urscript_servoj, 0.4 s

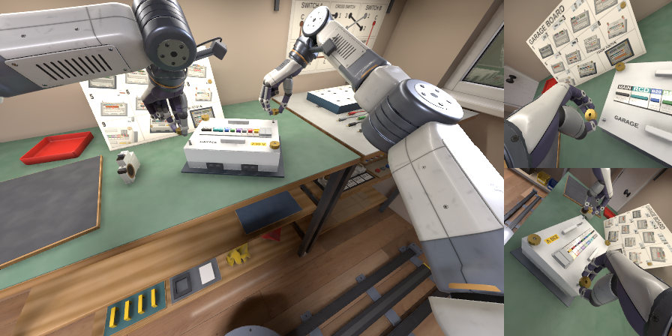R joints 106 11 -80 28 122 -99 -70, 660 -97 124, 0 0 -100, -12 99 0, 18, tips 15 31 124, 24 64 125, 6 63 125, -10 43 56, -22 42 51. L joints 124 34 -97 103 84 -107 103, 535 167 129, 0 0 -100, -75 -66 0, 18, tips 15 -29 124, 24 -62 125, 6 -62 125, -10 -43 56, -22 -42 51. Torso joints 468. Base. Head -2 41. Camera 134 -3 337, 75 -3 -66, -4 -100 0
servoj([1.8423, 0.1963, -1.3911, 0.4960, 2.1373, -1.7357, -1.2133]) # right
rq_move(207) # right
set_thumb([0.015, 0.031, 0.124]) # right
set_index([0.024, 0.064, 0.125]) # right
set_middle([0.006, 0.063, 0.125]) # right
set_ring([-0.010, 0.043, 0.056]) # right
set_little([-0.022, 0.042, 0.051]) # right
servoj([2.1652, 0.5903, -1.6918, 1.7912, 1.4648, -1.8643, 1.7951]) # left
rq_move(207) # left
set_thumb([0.015, -0.029, 0.124]) # left
set_index([0.024, -0.062, 0.125]) # left
set_middle([0.006, -0.062, 0.125]) # left
set_ring([-0.010, -0.043, 0.056]) # left
set_little([-0.022, -0.042, 0.051]) # left
set_torso([0.468])
set_base([0.000, 0.000, 0.0000])
set_head([-0.0363, 0.7195])

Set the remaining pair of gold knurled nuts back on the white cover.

servoj([1.8300, 0.1951, -1.3941, 0.5034, 2.1350, -1.7272, -1.2205]) # right
rq_move(246) # right
set_thumb([0.015, 0.042, 0.121]) # right
set_index([0.023, 0.058, 0.123]) # right
set_middle([0.006, 0.058, 0.123]) # right
set_ring([-0.010, 0.044, 0.055]) # right
set_little([-0.021, 0.042, 0.052]) # right
servoj([2.2255, 0.5158, -1.8123, 1.7615, 1.5417, -1.8320, 1.9342]) # left
rq_move(246) # left
set_thumb([0.016, -0.041, 0.120]) # left
set_index([0.023, -0.056, 0.123]) # left
set_middle([0.006, -0.056, 0.122]) # left
set_ring([-0.010, -0.044, 0.055]) # left
set_little([-0.021, -0.041, 0.051]) # left
set_torso([0.467])
set_base([0.000, 0.000, -0.0004])
